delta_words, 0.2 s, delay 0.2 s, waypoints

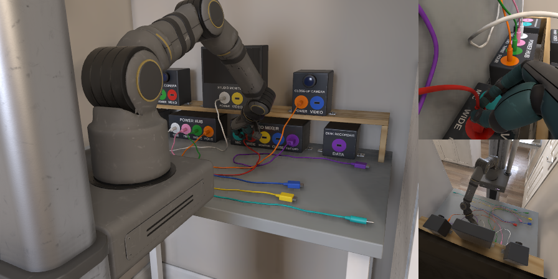R 112 316 1113, 37 73 58, -86 2 52, 1, tips 14 30 105, 14 48 105, 6 37 53. Base. Camera 363, -1 28 96, 100 3 0

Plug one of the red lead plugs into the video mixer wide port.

R near 1 tipleft 1 close 1t500509497i501491497m500500500 B500500500
